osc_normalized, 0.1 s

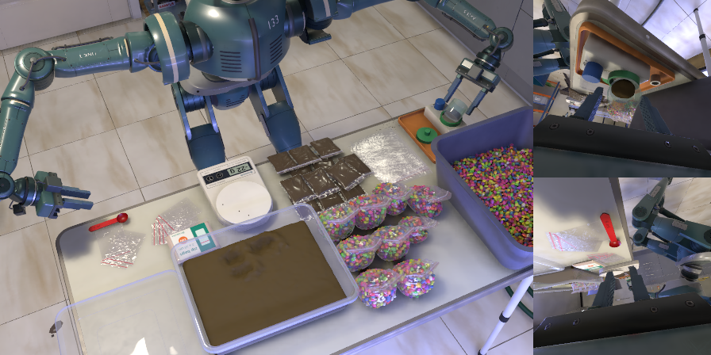R 298 -521 108, 2 80 -59, -100 3 0, 27. L 363 532 89, 24 -66 -71, 94 35 -1, 64. Base. Camera 1314 -442 1233, -61 24 -76, 39 92 -2

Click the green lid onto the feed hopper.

[0.000, 0.000, 0.000, 0.000, 0.000, 0.000, 0.52, 0.000, 0.001, -0.003, 0.000, 0.000, 0.000, -0.17, 0.000, 0.000, 0.000]
